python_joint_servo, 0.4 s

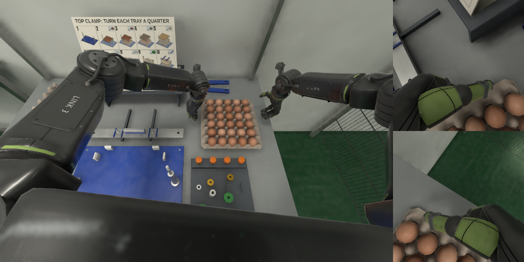R joints 88 32 -125 65 -83 50 -58, 592 -242 818, 10 58 -81, 11 -82 -57, 23, tips 80 53 99, 21 91 126, 4 91 125, -12 90 122, -28 89 109. L joints 83 9 -117 67 -96 61 -17, 560 23 814, 22 -55 -81, 5 -82 57, 23, tips 81 -53 98, 21 -91 126, 4 -91 125, -12 -90 122, -28 -89 109. Torso joints 457. Base. Camera 91 6 1409, 50 5 -86, 10 -99 0
right.servo_j([1.528, 0.559, -2.179, 1.137, -1.442, 0.873, -1.011])
right.gripper.move(0.023)
right.move_thumb(0.080, 0.053, 0.099)
right.move_index(0.021, 0.091, 0.126)
right.move_middle(0.004, 0.091, 0.125)
right.move_ring(-0.012, 0.090, 0.122)
right.move_little(-0.028, 0.089, 0.109)
left.servo_j([1.451, 0.160, -2.036, 1.173, -1.669, 1.059, -0.294])
left.gripper.move(0.023)
left.move_thumb(0.081, -0.053, 0.098)
left.move_index(0.021, -0.091, 0.126)
left.move_middle(0.004, -0.091, 0.125)
left.move_ring(-0.012, -0.090, 0.122)
left.move_little(-0.028, -0.089, 0.109)
torso.move(0.457)
base.move(0.000, 0.000, 0.000)

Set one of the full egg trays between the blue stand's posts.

right.servo_j([1.407, 0.509, -2.161, 1.016, -1.430, 0.819, -1.062])
right.gripper.move(0.022)
right.move_index(0.021, 0.090, 0.126)
right.move_ring(-0.013, 0.090, 0.122)
right.move_little(-0.027, 0.091, 0.108)
left.servo_j([1.347, 0.091, -2.048, 1.017, -1.687, 1.004, -0.342])
left.move_index(0.021, -0.090, 0.126)
left.move_middle(0.004, -0.092, 0.125)
left.move_little(-0.027, -0.090, 0.109)
